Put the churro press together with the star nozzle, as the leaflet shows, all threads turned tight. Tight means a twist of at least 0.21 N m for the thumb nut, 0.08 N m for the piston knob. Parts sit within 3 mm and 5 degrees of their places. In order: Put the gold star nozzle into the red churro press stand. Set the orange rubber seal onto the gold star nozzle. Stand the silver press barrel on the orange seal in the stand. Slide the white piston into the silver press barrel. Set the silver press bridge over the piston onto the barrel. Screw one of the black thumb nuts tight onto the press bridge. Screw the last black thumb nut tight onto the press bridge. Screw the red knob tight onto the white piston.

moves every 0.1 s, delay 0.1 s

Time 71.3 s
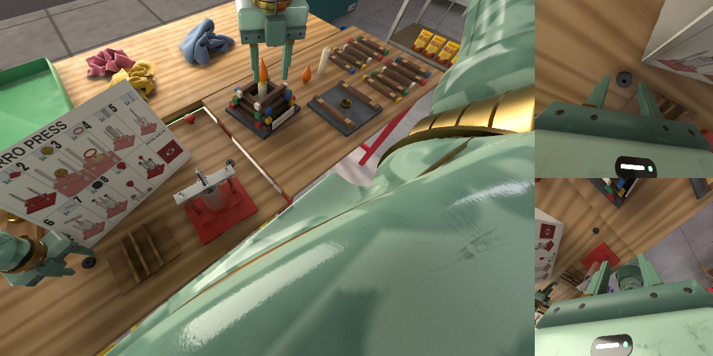C562 R498567345499600500598501518049e571514342 L368648260500600500554500584049e375549202 E461562

L500508500
L501516501
L501518500
L501514501
L500507500
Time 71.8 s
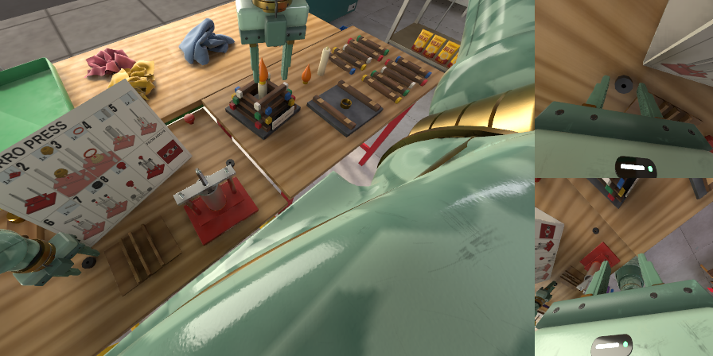C562 R498567345499600500598501518049e571514342 L368654260500600500554500584049e376553205 E461562

hold
hold
L500500500500499500460
L500500500500499500460
L501499500500500500465
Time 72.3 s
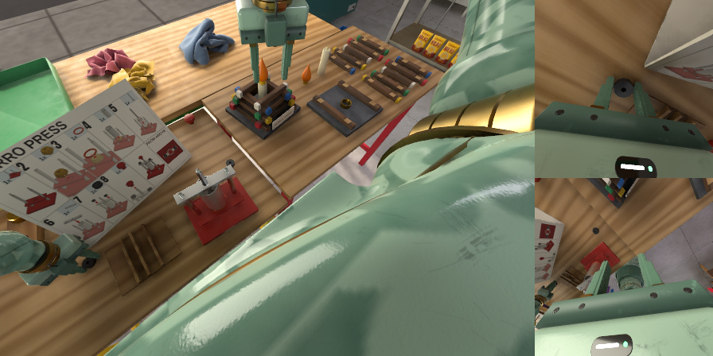C562 R498567345499600500598501518049e571514342 L368655260500600500553500585030e376554205 E461562

hold
hold
hold
L501485500
L503469501500499500500
L509457504500498500500
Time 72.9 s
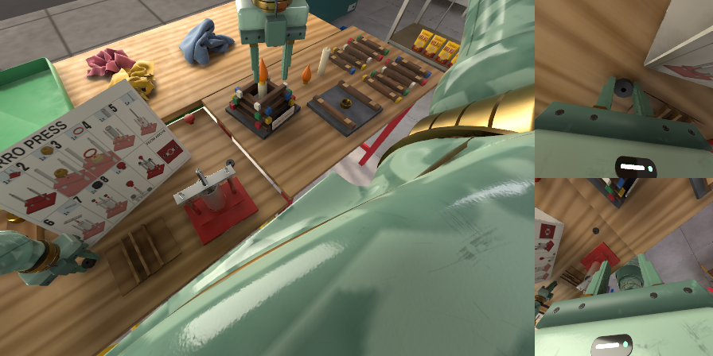C562 R498567345499600500598501518049e571514342 L369651261500600500553500585030e375550203 E461562

L516454507500497500500e495472495
L523454510499496500500
L529456512499496499500
L533459514499497499500
L535461515499497499500
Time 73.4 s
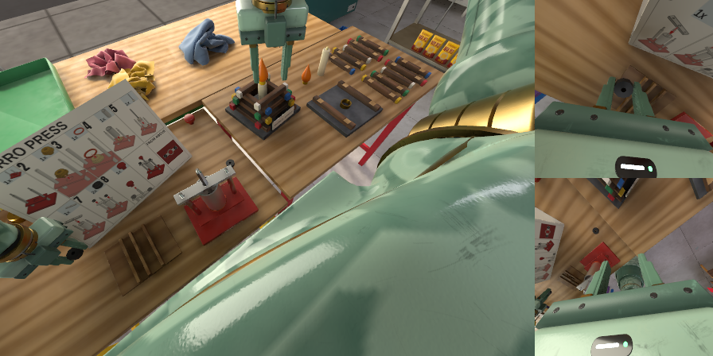C562 R498568345499600500598501518049e571514342 L379628265499600500548500588030e374537202 E461562

L537463516500497500500
L539465517500496500500
L540467517500496499500
L540468518499497499500
L541470518499497500500
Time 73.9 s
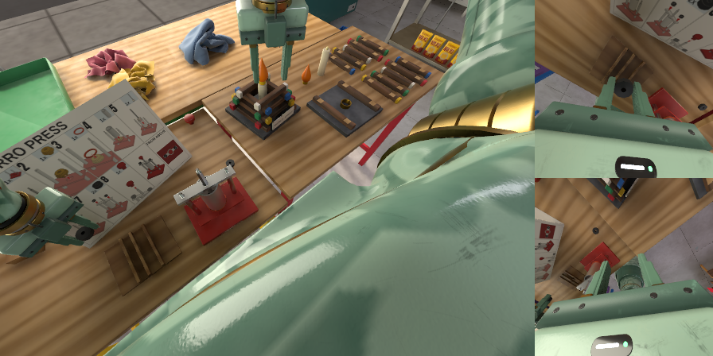C562 R498568345499600500598501518049e571514342 L399610274500600500543500591030e376527213 E461562

L543472519500497500500e513474531
L543473519500497500500e516476533
L544474519500497499500e518478531
L544477519500496499500e521480532
L545478520500496500500e524481533
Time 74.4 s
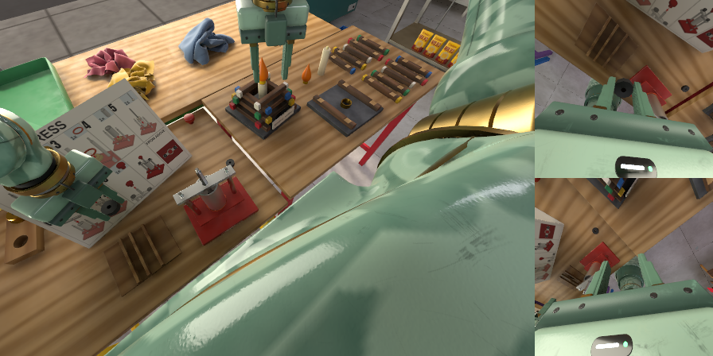C562 R498567345499600500598501518049e571514342 L421595284500600500537500593030e385514229 E461562

L546482520500497500500
L544487520501498500500
L534500515501498499500
L523513509
L511518504
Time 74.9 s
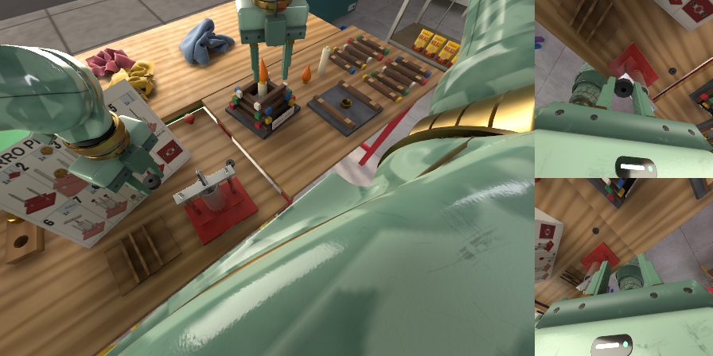C562 R498567345499600500598501518049e571514342 L443592294500600500532500595030e396511245 E461562

L503516502500500500500
L500510500
L500505499
hold
hold
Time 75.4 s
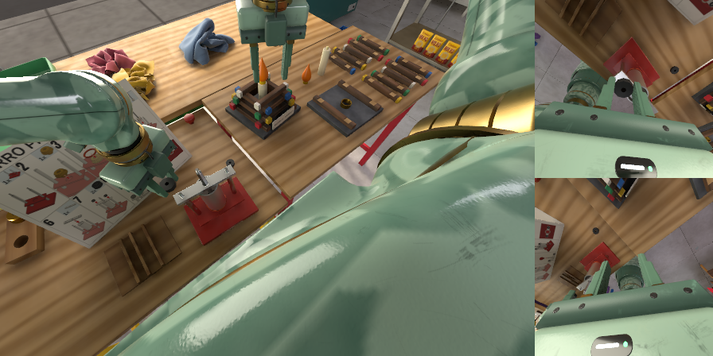C562 R498567345499600500598501518049e571514342 L444597295500600500532500595030e397514247 E461562

hold
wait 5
L504505498
L508509496
L509510496
L507508498
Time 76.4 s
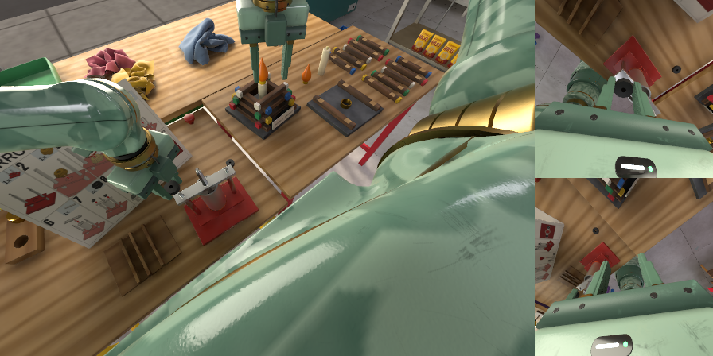C562 R498567345499600500598501518049e571514342 L446600293500600500533500595030e398515248 E461562

L503507499
L501506499
L500505499
L500504499
L500503500
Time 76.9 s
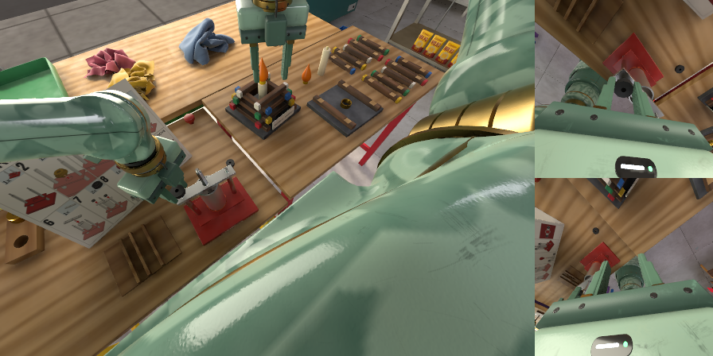C562 R498567345499600500598501518049e571514342 L447603293500600500532500595030e398517249 E461562

L500503500
hold
hold
hold
L500502499
L500505499
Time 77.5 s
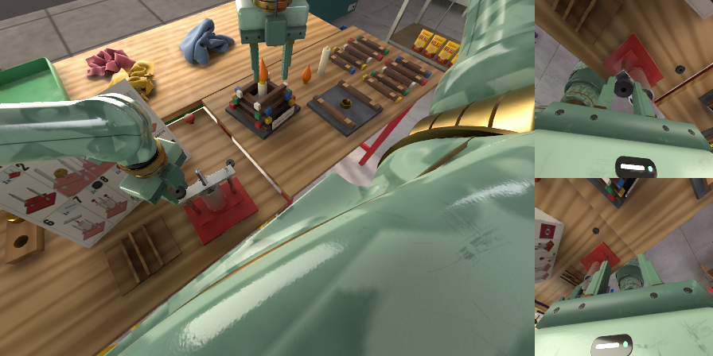C562 R498567345499600500598501518049e571514342 L447604293500600500532500595030e398518249 E461562

L499505500
L499503500500503500500
L499502500500521500500
L500502500500541500500
L500502499500552500500
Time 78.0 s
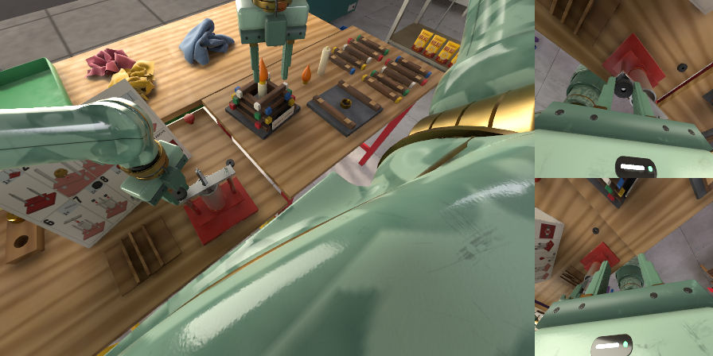C562 R498567345499600500598501518049e571514342 L446605294500600500550500586029e397521249 E461562

L500502499500554500500
L499502498500554500500
L499502498500554500500
L499502498499555500500
L498502498499555500500
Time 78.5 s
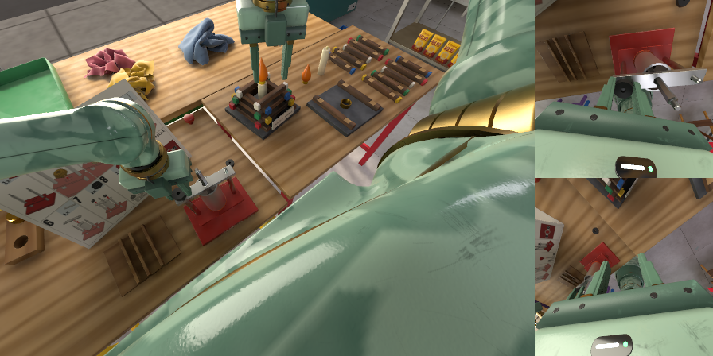C562 R498567345499600500598501518049e571514342 L447605294500600500600500508029e395529248 E461562

L497502497499554500500e495522495
L497502498499554500500
L496502498499554500500
L496502498500554500500
L495502498500554500500
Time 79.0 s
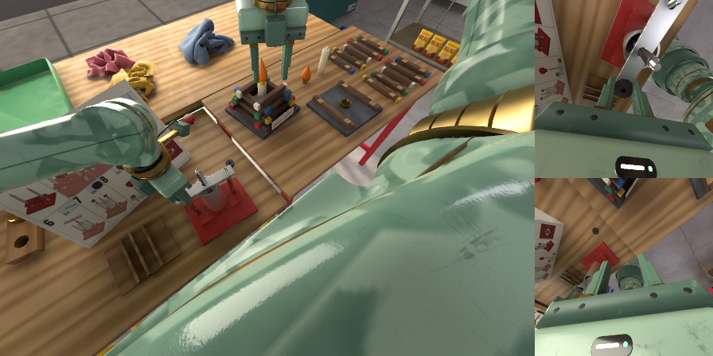C562 R498568345499600500598501518049e571514342 L447606294500600500554500416029e393539246 E461562

L495502499499554500500
L495502499499554500500
L495502500500554500500
L495502500500554500500
L495502501500554501500
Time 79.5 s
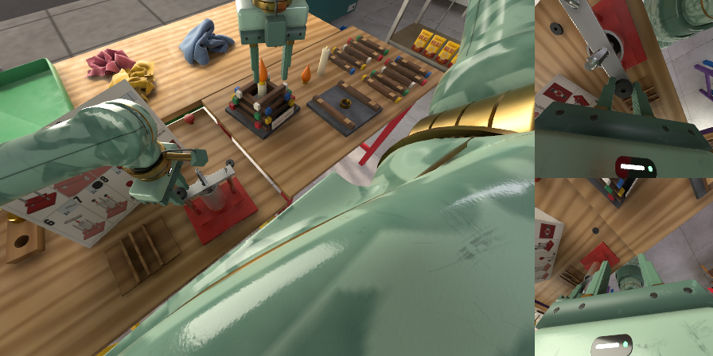C562 R498567345499600500598501518049e571514342 L447606293501600500470500404029e393546245 E461562

L495502501500554501500e501518497
L495502502500554500500
L495502502500554500500
L496502503501554500500
L496502503501554500500
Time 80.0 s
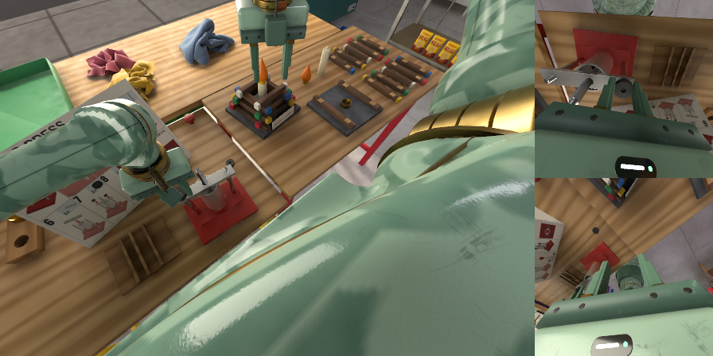C562 R498567345499600500598501518049e571514342 L447605293500600499402500480029e394553244 E461562

L497502503501554500500
L498502503501554500500e505519496
L498502503501554500500
L499502503501554499500
L499502503500551499500
